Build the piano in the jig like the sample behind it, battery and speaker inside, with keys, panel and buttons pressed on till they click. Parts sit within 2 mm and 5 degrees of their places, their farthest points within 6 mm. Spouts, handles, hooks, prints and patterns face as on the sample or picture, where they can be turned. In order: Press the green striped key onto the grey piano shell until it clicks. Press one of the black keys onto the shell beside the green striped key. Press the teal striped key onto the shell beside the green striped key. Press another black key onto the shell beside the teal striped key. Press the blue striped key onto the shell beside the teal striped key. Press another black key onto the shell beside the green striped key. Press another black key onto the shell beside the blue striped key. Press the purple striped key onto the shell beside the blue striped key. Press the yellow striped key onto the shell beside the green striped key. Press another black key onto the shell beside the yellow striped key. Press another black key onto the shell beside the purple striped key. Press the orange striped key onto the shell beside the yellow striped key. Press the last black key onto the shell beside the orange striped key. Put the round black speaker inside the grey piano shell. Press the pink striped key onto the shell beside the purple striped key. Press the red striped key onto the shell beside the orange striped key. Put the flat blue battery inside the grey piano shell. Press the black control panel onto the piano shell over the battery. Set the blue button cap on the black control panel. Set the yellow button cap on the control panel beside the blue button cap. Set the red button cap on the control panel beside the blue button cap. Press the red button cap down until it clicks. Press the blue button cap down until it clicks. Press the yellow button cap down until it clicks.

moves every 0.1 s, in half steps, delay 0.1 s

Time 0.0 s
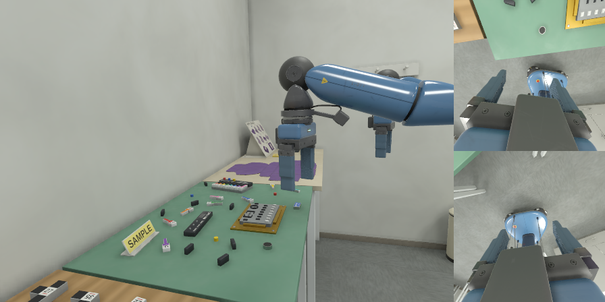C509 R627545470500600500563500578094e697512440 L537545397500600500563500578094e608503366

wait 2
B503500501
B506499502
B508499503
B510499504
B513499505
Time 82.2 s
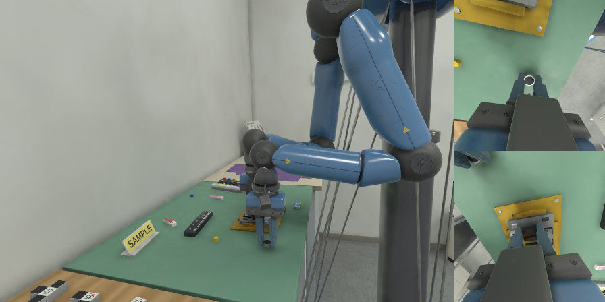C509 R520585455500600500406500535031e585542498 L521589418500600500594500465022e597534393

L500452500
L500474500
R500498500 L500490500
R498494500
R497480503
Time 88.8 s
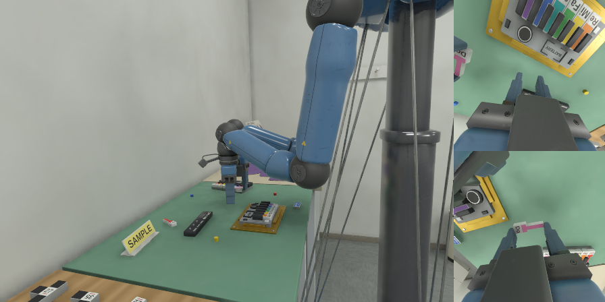C509 R509579509500600500410500543059e584542507 L497580476501600501499501400030e549542417

R565500447500494500500 L380500472499446502540
R566500449500494498500 L380500473499446502536
R564500450 L380504472500446502500
R562502450498496500500 L382510473500448500500
R557508453498494500500 L393520476498452500500
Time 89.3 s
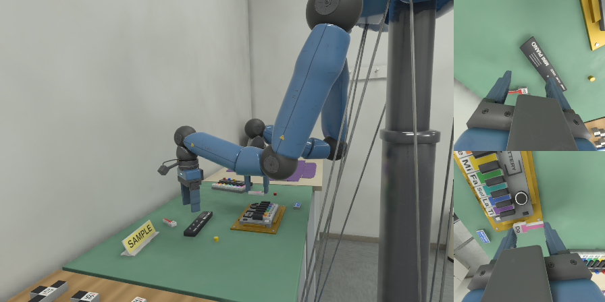C509 R527579494500600500408500539059e601543507 L464581468501600500549500413073e531537424

R546514462500496498500 L411528480499460502500
R529512474500498498500 L441524487500474502500
R515508486 L470514495500488502500
R507504494 L489506498500496502500
hold
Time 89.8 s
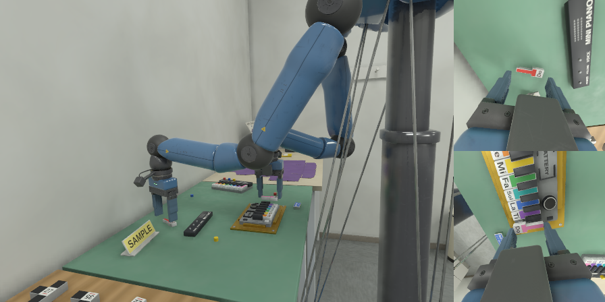C509 R536582487500600500407500536059e610542510 L446587464501600500570500429073e517530427

hold
hold
hold
hold
R500504502500498500500 L500506500
R500508502 L500512502
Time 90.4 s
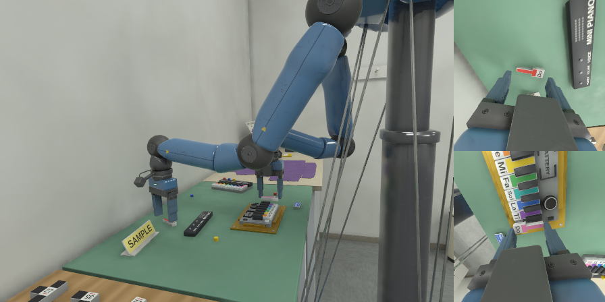C509 R536582487500600500407500536059e610542510 L446587464500600500570500429073e517530427

R500510500 L500516502
R500512498 L502518501
R500512498 L502514500
R500510498 L500510500500502500477
R500510500
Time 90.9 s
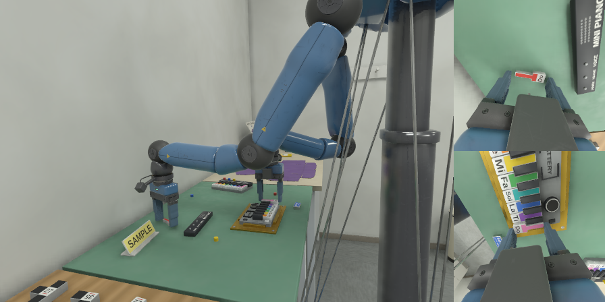C509 R536585487501600500407501536059e610542511 L447591464500600500570500429073e517530427

R500510500
R500510500
R500510500
R500514500500500502500
R500516500
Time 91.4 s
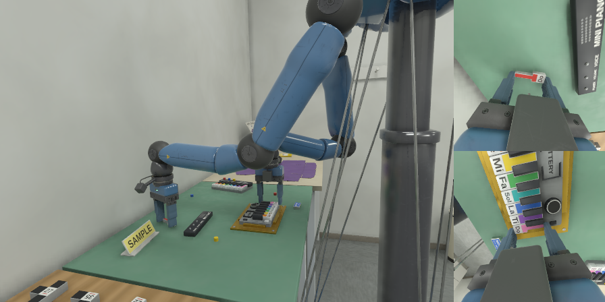C509 R536587487500600500407500536059e611542511 L447592464500600500570500428059e517530427

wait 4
L498500500
hold
hold
R500510500502500500510 L498490500
R500504500502500500508 L504476499500498500500
R500502500 L521456495500496500500
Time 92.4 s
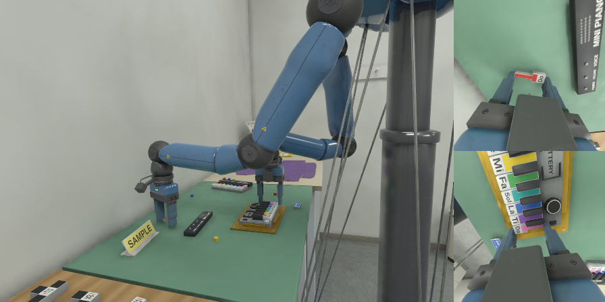C509 R536587487500600500407500536059e611542511 L447591464500600500570500428059e517530427

L543442492500492500500
L565452486500490500500
L582474482500488498500
R502496500 L590490480500486498500
R500492500 L592498480500484498500
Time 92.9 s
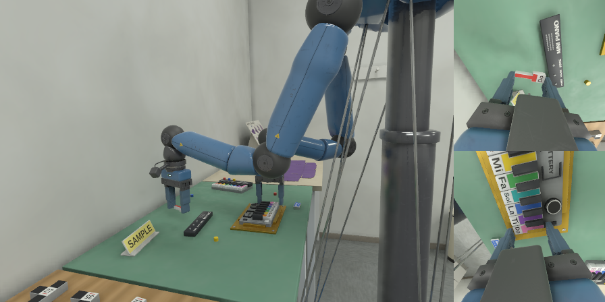C509 R536587487500600500407500536067e611542511 L460579461500600501575501434059e529536422

R502478501500496500500 L592502480500484498500
R506466501500488500500 L590502482500484500500
R519470502500466500500 L590502482500484500500
R533482502500440500500 L592500482500486498500
R549494500500416500500 L592500480500486498500
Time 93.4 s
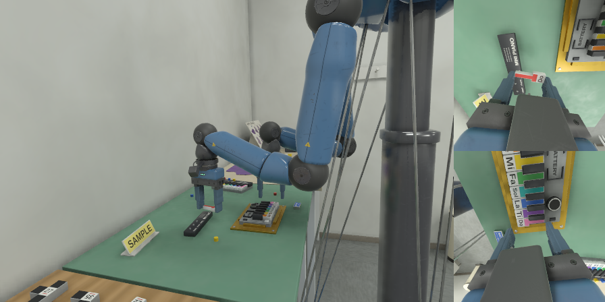C509 R538581487500600500403500523067e612542511 L485579456499600500584501446059e549542412

R558500500500398500492 L590500480500486498500
R563504503500390500500 L590502482500486498500
R561510504500392500500 L588504483500486500500
R554522501500402500500 L580510483500486500500
R546530501500418500500 L566514484500488498500
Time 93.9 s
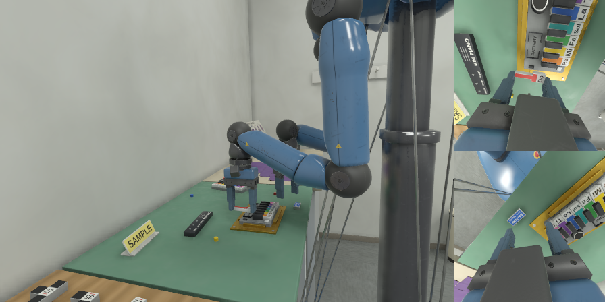C509 R553582488499600500424499435067e626537519 L511579451499600500591501458059e567542398

R529526501500446500500 L543512490500492498500
R515516501500472498500 L520508497
R504506501500490498500 L506504501
R500502500500498500500
hold
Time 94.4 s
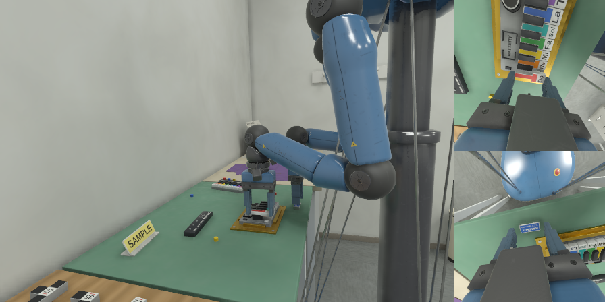C509 R561587488500600500461500408059e632534524 L521582449500600500593500464059e572541390

L500500500
hold
hold
hold
L502500500
hold
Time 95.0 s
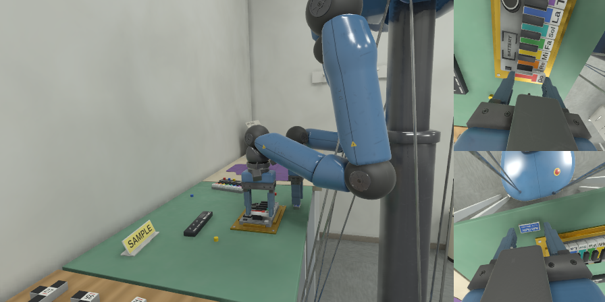C509 R561587488500600500460500408059e632534524 L521582449500600500593500464059e572541390

hold
hold
R500504500 L500504498
R498510500 L497508497
R500514500 L500510498
R500516500 L500512502
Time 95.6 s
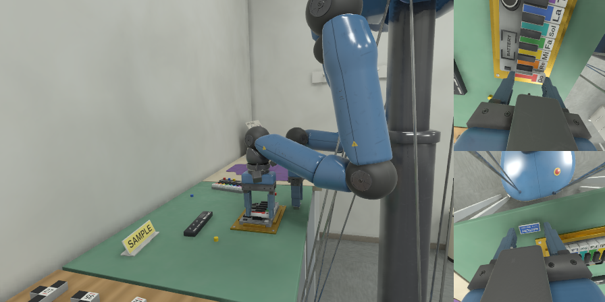C509 R560589488500600500460500408059e632534524 L521583448500600500593500464059e573541389

R500514500 L500512502
R500510500500500500477 L500512500
L502510500
L500510500
R500500500 L500510500
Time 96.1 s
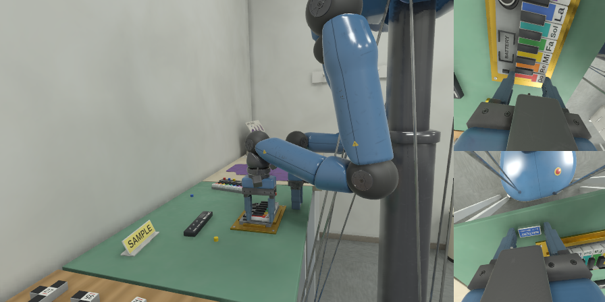C509 R560591488500600500460500408059e632534524 L521586449500600500593500464059e573540389

L500510500
L500514500
L500516500
hold
hold
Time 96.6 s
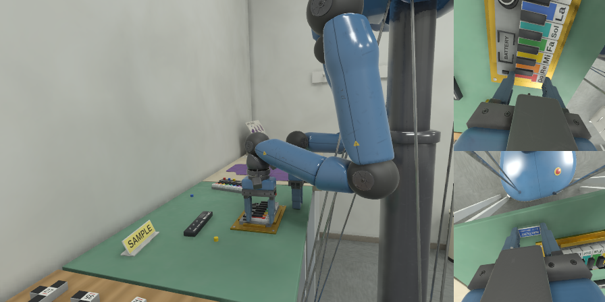C509 R561591488500600500460500408045e632534524 L521587449500600500593500464059e573540389

hold
R498490500 L500510500500500500510
R498476500 L500504500500500500508
R498454500 L500502500
R500440500
R500454500
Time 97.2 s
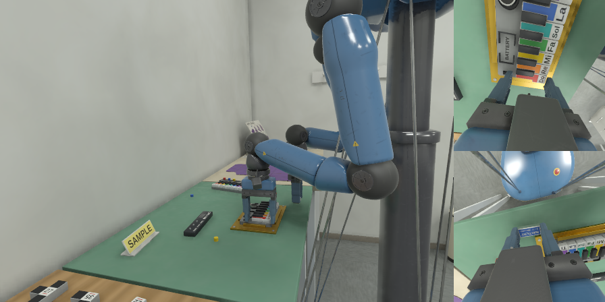C509 R560584488500600500460500408045e632534524 L521587449500600500593500464069e573540389

R500474500
R496490499 L502498500
R488498495 L502494500
R474500486 L500478500
R457498477500498500500 L496464499500502500500
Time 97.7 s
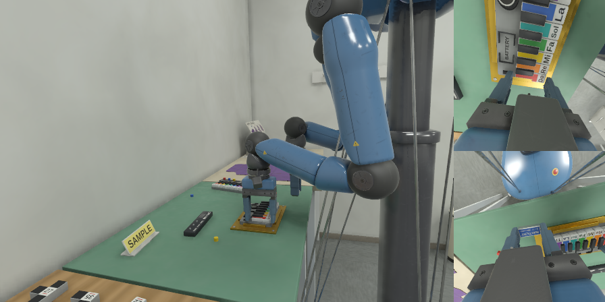C509 R559579487500600500460500408045e629535523 L522586449500600500593500464067e573540389

R442500471 L484470502500512500500
R435500468 L468482504500526500500
R432500467500498500500 L444492507500546500500
R432500467 L426498510500562500477
R432500467 L418500512500570500500
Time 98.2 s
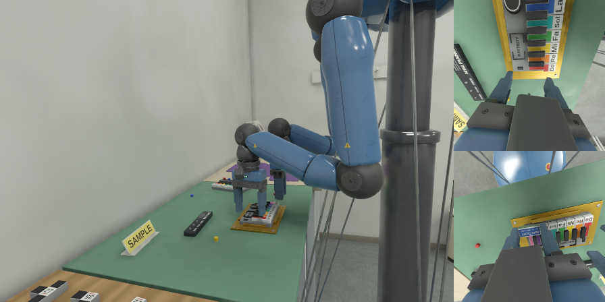C509 R542579479500600500462500407045e612541514 L512581450500600500580500440067e569542395

R432500467500498502500 L415500513500572502500
R432498467 L414500511500574502500
R434498467498498500500 L414500511499576502500
R437502468 L414504511499574502500
R442508471500498500500 L416510510500572502500
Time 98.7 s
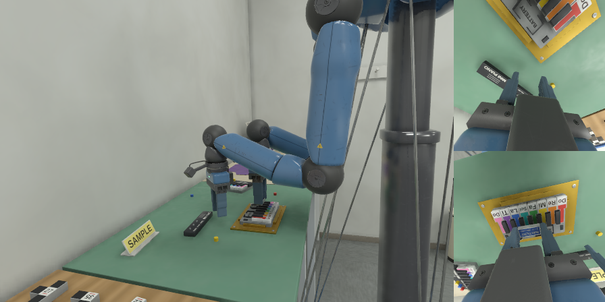C509 R523579469500600500463500407045e593543505 L488581453500600500522500403044e554543409

R458518479 L424520510500566500500
R476524487 L436528509500556500500
R490520494 L460522506500536502500
R498512499 L482512502500518502500
R502506500 L494506501
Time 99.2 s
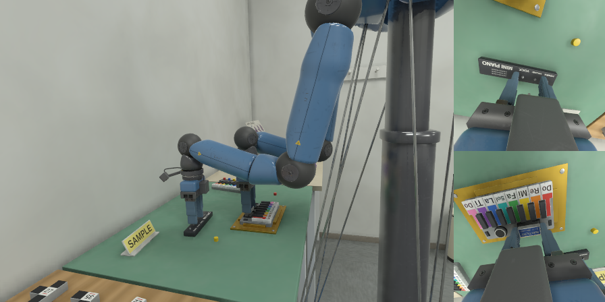C509 R514584465500600500464500407045e584542500 L471587455501600500474500404044e540540416

hold
hold
hold
R500502500500498500500 L502502500500502500500
R500504500500496500500 L502504500
R500506500 L500506500
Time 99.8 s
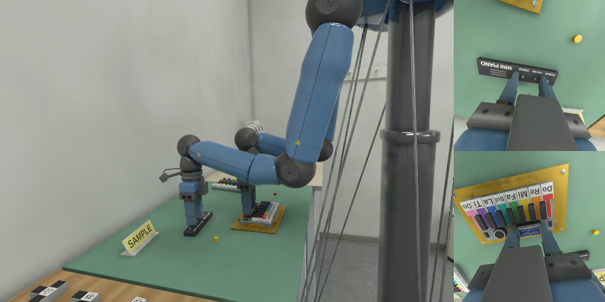C509 R515585465500600500465500406045e585542500 L471587455500600500472500404044e540540416

R500506500 L500508500
R500506500 L500508500
R500506500 L500504500500502500480
R500504500 L500502500
R500504500
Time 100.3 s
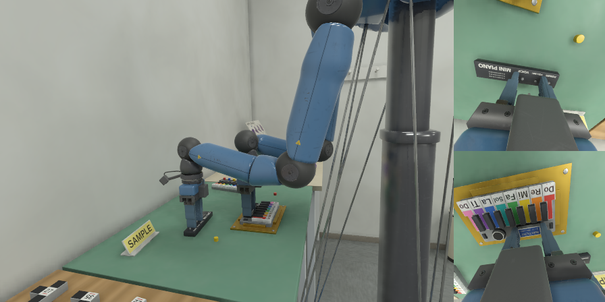C509 R515587465500600500466500406045e585542500 L471589455500600500471500404044e540540416

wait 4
L500500500500500500490
hold
hold
R500502500500500500510
R500502500500500500508
R500500500
hold
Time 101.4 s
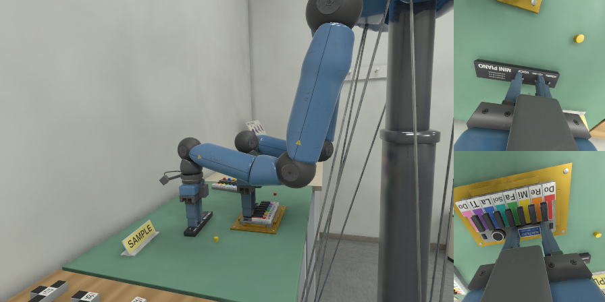C509 R515587465500600500466500406049e585542500 L471589455500600500470500404031e540540416

hold
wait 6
R500498500
R499486502500502500500
R497468505500506500500
R488466517500520500500
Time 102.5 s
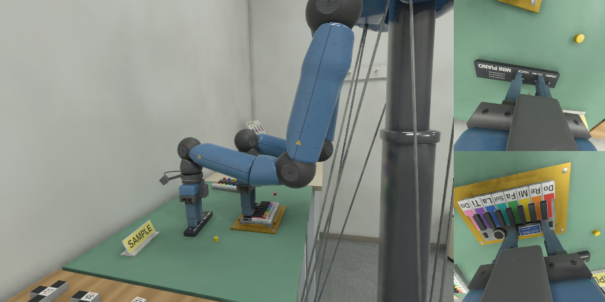C509 R514585466500600500465500406053e585542500 L471589455500600500470500404031e540540416

R474478535500544500500
R458490555500570500500
R446496573500592500500
R438498583500604500500 L500496500
R436500585502606500500 L502488501
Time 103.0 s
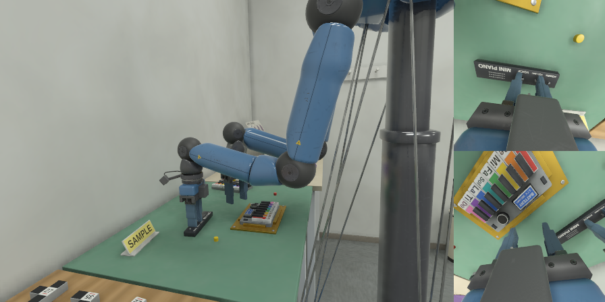C509 R504580480500600499417499445053e579541501 L471589455500600500470500404031e540540416

R434500586502608500473 L511472503
R434500586500608500500 L526448506
R436500585500608500500 L548444511500502500500
R436498585502608501500 L570460518
R436498585502608501500 L584478523500502500500
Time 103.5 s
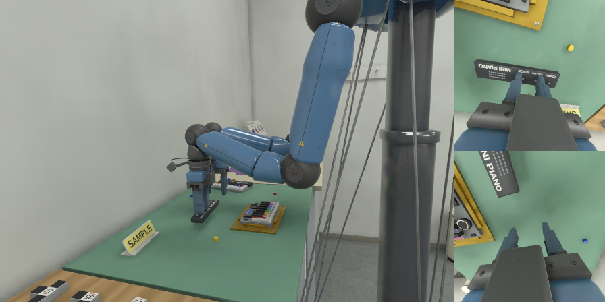C509 R485581504500600499410501544048e565537505 L479579457499600500470500405032e543541415

R436498585500606500500 L588492524500504498500
R436500585500606500500 L590498523500504498500
R436506585502608500500 L591502525
R439516579502602501500 L586506522502504500500
R447526569500590502500 L575512519
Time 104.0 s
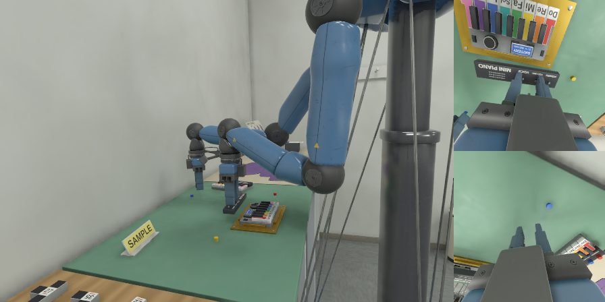C509 R468582528501600500492500600026e548528514 L503577464499600500467499406032e555543409

R461526551500566502500 L557514515500502498500
R478518530500538502500 L533512508
R491510513500516500500 L513506503
R497504503502506500500 L504502501
R500500498
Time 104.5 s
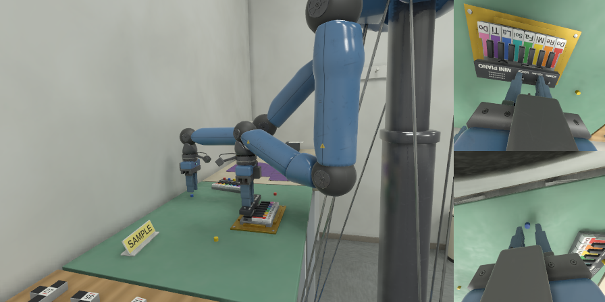C509 R460587538500600500535500594026e538520520 L514580466500600500466500406031e559543405

hold
hold
R500506498 L500502500500502500500
R497512497498498500500 L500506500
R497516495 L500510500
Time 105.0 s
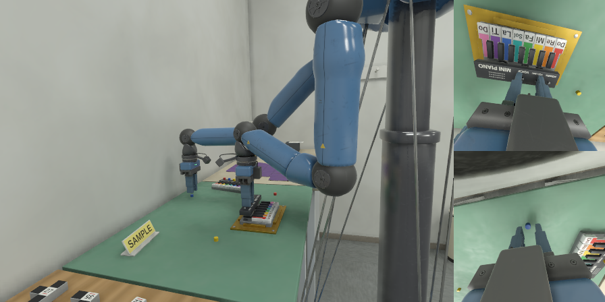C509 R460588537500600500535500594026e537520520 L514580467500600500465500406031e559543405

R497518497 L500512500
R498516499 L500512500
R500510500500500502481 L500512500
L500510500
L500508500
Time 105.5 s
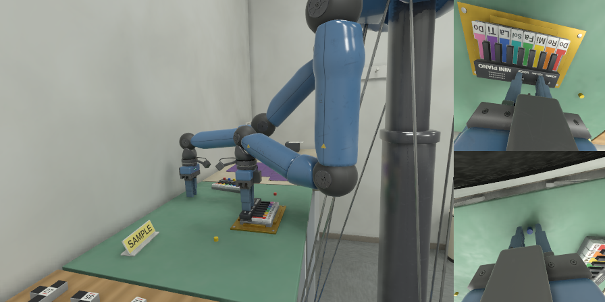C509 R460592537500600500535501594026e537519520 L514583467500600500465500406031e560543404

R500500500 L500508500
L500512498
L501516498500500500500
L501522498
L501526498
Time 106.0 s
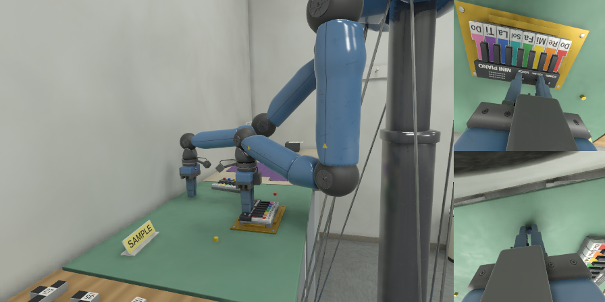C509 R460592537499600500535501594011e537519520 L514585467500600500465500406032e560543404

L501530498
L501532498
hold
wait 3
R495502503
hold
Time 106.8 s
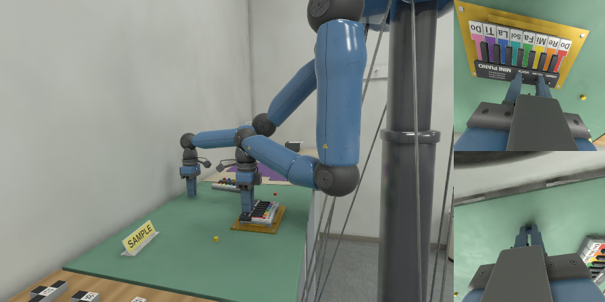C509 R460592537499600500535501594011e537519520 L514585467499600500465500406032e560543404

R494502501
hold
hold
R498492500 L501516498500500498510
R499478502 L501504498500500498508
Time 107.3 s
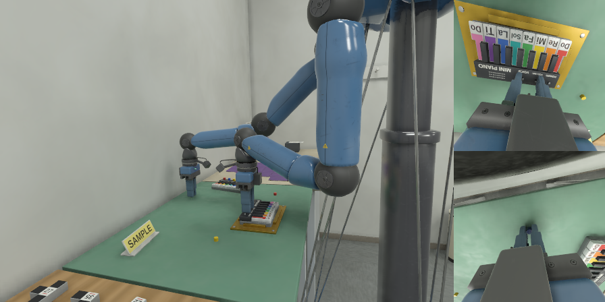C509 R459592537499600500535501594011e536518520 L514585467499600500465500407032e560543404

R499456502 L501502498
R500440500
R501452498
R503474495
R511490485500508498500 L500500498
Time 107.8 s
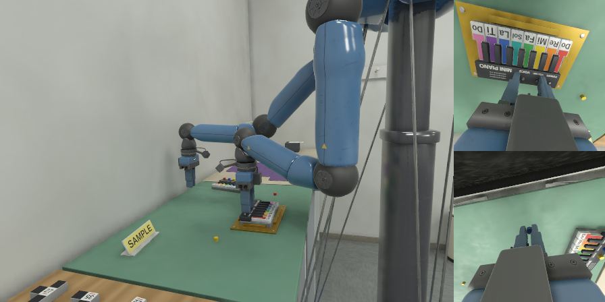C509 R459581537499600500535501594011e538520520 L514585467500600500464500407040e560543404

R523500468500520498500 L500496498
R543502440500538500500 L499484496500498500500
R561500413500552500500 L495474489500490500500
R574500398500560500500 L482480467500472502500
R579500392500566498500 L468492444500452500500
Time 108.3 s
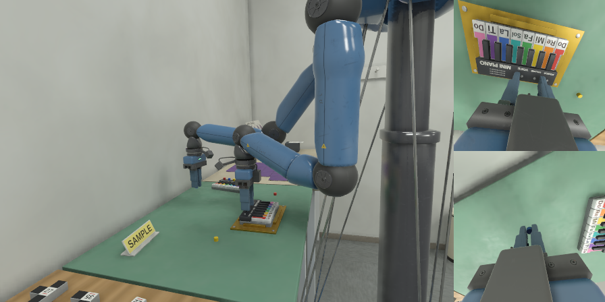C509 R468579524499600500559500581011e548528513 L513582465500600500468500405040e560543404

R580502390500568498500 L452498421500432500500
R578502390500568498500 L442500405500418500500
R578502390498568500500 L440502397500412500500
R580502390498566500500 L438500398498410500500
R580502390498566499500 L438500398498410500500
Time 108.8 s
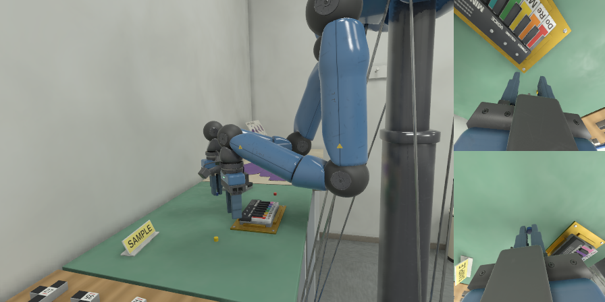C509 R490579494499600500595501530011e568538503 L500581443501600501533501406040e565543401

R579502392498566499500 L438500398498412500500
R569506403500560498500 L444500406498422500500
R558510418500550498500 L453500423498434500500
R538510445498534500500 L469500450496456501500
R520508472498518500500 L484500475496476501500
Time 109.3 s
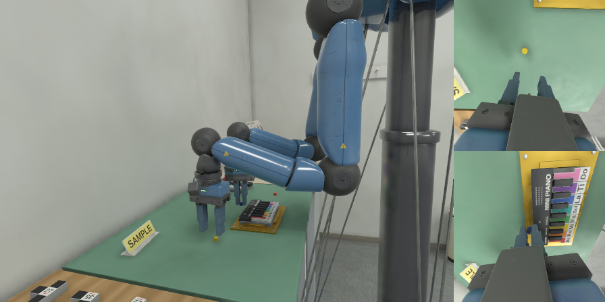C509 R510580467500600501596500473011e581541499 L485581417500600501589500455040e561543405

R508504490 L494500491
hold
hold
hold
hold
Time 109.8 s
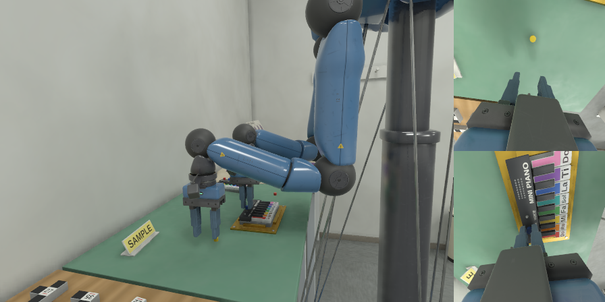C509 R513582464500600500594500466011e582542499 L483580414500600500594500465040e559543405

R500498498
R501498498
hold
hold
hold
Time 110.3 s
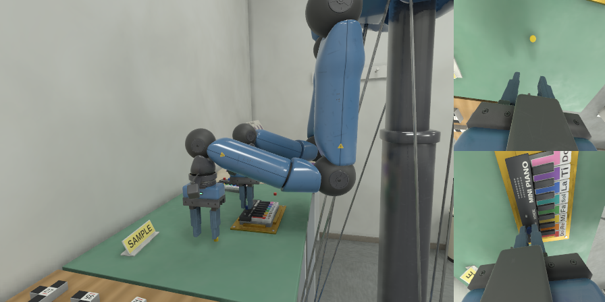C509 R513581463500600500594500466011e582542499 L483581414500600500594500465040e559543405

R500502500
R498506500
R498508500
R500506500
R502504500
R500504500
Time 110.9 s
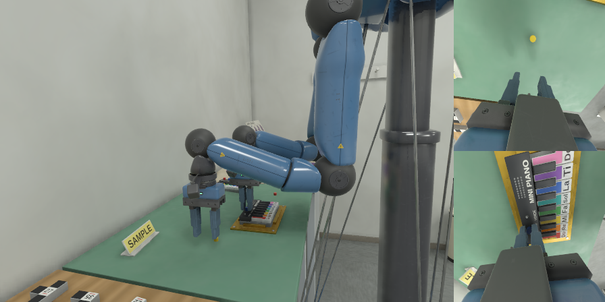C509 R513583463500600500594500466011e582542499 L483581414500600500594500465040e559543405

R500504500
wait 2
R500502500500500500510 L500500502500500500486
R500500500500500500508
L502500508
L503500512
